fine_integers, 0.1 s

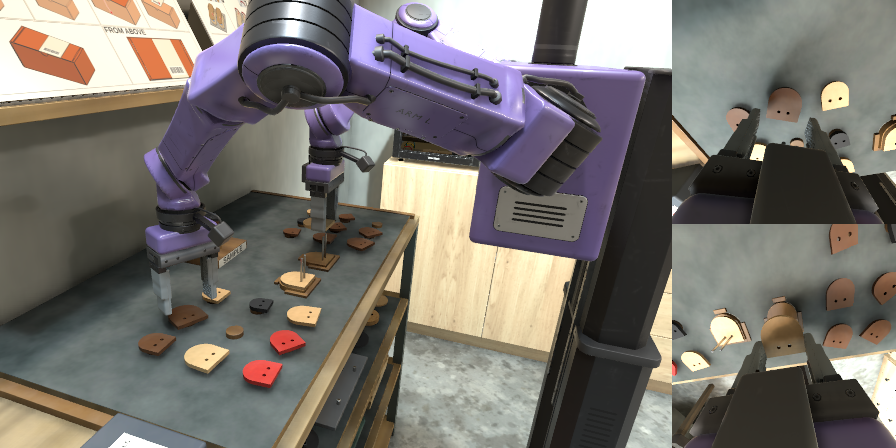R 420 -36 110, 0 0 -100, 0 -100 0, 55. L 537 267 63, 0 0 -100, -46 -89 0, 66. Base. Camera 120 809 443, 29 -89 -36, -95 -32 4
41990,-3607,10957,31403,-73,-46,5497,53712,26692,6294,30519,-7444,-8,6597,0,0,0

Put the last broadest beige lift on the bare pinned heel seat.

41631,-3523,9293,31442,-71,47,5193,53743,26755,5477,30518,-7439,-7,6597,-3,0,-1
